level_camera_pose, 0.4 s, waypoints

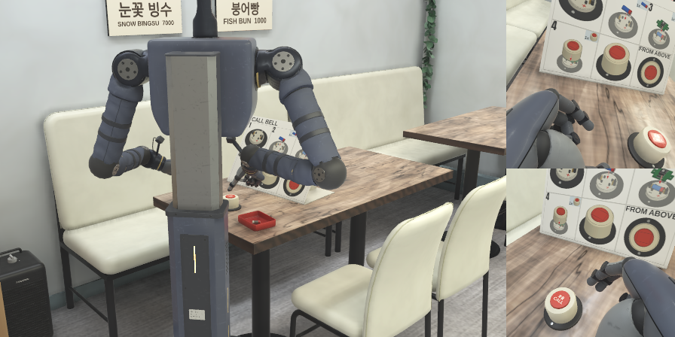R -52 598 1823, -49 80 35, 58 0 81, 80, tips 15 0 124, 23 94 125, 7 94 126, -10 40 66, -22 39 60. L -222 633 1974, 68 57 -45, -56 0 -83, 28, tips 15 -17 124, 15 -76 126, 6 -43 74, -10 -40 66, -21 -39 60. Base. Camera 713, 0 28 96, 100 1 0
R487649706451580535558500581080t500500500i500500500m500500500r500500500l500500500 L444658744568557455444500417028t500500500i500500500m500500500r500500500l500500500 B500500500

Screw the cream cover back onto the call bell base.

R489648702442571541558500581079 Lm500500499
